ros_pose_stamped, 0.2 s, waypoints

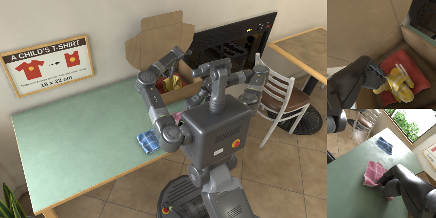R 310 -89 18, 0 9 -100, 0 100 9, 0, tips 16 39 125, 21 53 126, 4 49 126, -12 47 122, -28 49 109. L 589 -105 119, -15 0 -99, -99 -1 15, 0, tips 14 -37 124, 22 -49 125, 5 -48 126, -13 -47 121, -28 -49 109. Base. Camera -522 639 1157, 59 -38 -71, -50 -87 4
right_pose: {position: {x: 0.3098, y: -0.0893, z: 0.0183}, orientation: {x: 0.000, y: 0.999, z: 0.046, w: 0.001}}
right_gripper: {position: 0.0000}
right_thumb: {thumb_x: 0.0156, thumb_y: 0.0393, thumb_z: 0.1248}
right_index: {index_x: 0.0213, index_y: 0.0530, index_z: 0.1261}
right_middle: {middle_x: 0.0040, middle_y: 0.0494, middle_z: 0.1261}
right_ring: {ring_x: -0.0123, ring_y: 0.0468, ring_z: 0.1218}
right_little: {little_x: -0.0280, little_y: 0.0489, little_z: 0.1091}
left_pose: {position: {x: 0.5887, y: -0.1054, z: 0.1193}, orientation: {x: 0.707, y: -0.703, z: -0.053, w: 0.055}}
left_gripper: {position: 0.0000}
left_thumb: {thumb_x: 0.0142, thumb_y: -0.0371, thumb_z: 0.1244}
left_index: {index_x: 0.0219, index_y: -0.0487, index_z: 0.1251}
left_middle: {middle_x: 0.0045, middle_y: -0.0484, middle_z: 0.1259}
left_ring: {ring_x: -0.0127, ring_y: -0.0471, ring_z: 0.1212}
left_little: {little_x: -0.0279, little_y: -0.0492, little_z: 0.1094}
base: {forward: 0.0000, left: 0.0000, turn_left: 0.000}

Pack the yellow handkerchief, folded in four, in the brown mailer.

right_pose: {position: {x: 0.3099, y: -0.0892, z: 0.0182}, orientation: {x: 0.000, y: 0.999, z: 0.045, w: 0.001}}
right_thumb: {thumb_x: 0.0170, thumb_y: 0.0577, thumb_z: 0.1179}
right_index: {index_x: 0.0206, index_y: 0.0422, index_z: 0.1219}
right_middle: {middle_x: 0.0046, middle_y: 0.0429, middle_z: 0.1229}
right_ring: {ring_x: -0.0125, ring_y: 0.0475, ring_z: 0.1217}
left_pose: {position: {x: 0.5957, y: -0.1052, z: 0.1117}, orientation: {x: 0.707, y: -0.702, z: -0.062, w: 0.063}}
left_gripper: {position: 0.0003}
left_thumb: {thumb_x: 0.0168, thumb_y: -0.0540, thumb_z: 0.1179}
left_index: {index_x: 0.0203, index_y: -0.0402, index_z: 0.1215}
left_middle: {middle_x: 0.0047, middle_y: -0.0438, middle_z: 0.1234}
left_ring: {ring_x: -0.0127, ring_y: -0.0474, ring_z: 0.1216}
base: {forward: 0.0000, left: -0.0001, turn_left: 0.000}
